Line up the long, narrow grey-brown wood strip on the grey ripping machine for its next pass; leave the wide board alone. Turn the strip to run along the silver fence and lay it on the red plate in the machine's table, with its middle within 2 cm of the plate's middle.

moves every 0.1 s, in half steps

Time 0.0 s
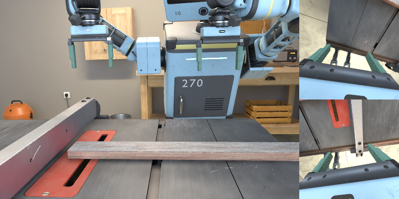C513 R452518456501600499400501500110e428470530 L553524449500600500400500500110e626481468

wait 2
R499500502
R493500506
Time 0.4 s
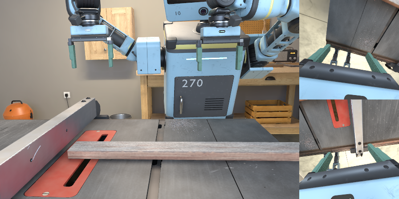C513 R452518456501600499400501500110e428470530 L553524449500600500400500500110e626481468

R490500509498500499500
R487500512
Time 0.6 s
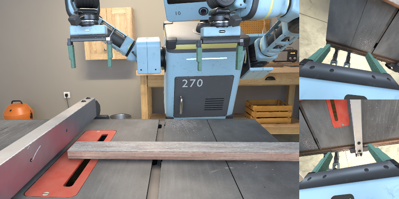C513 R451518457501600499400501500110e427471531 L553524449500600500400500500110e626481468

R483502515497500497500e489510521
R480502520e488514526
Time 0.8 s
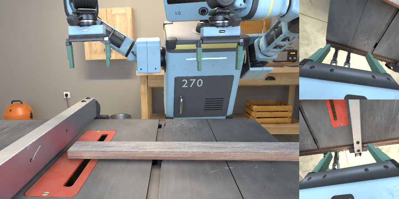C513 R449519458502600498400502500110e425472533 L553523449500600500400500500110e626481468

R481504522497498497500e485520529
R481506523497496495500e482526527
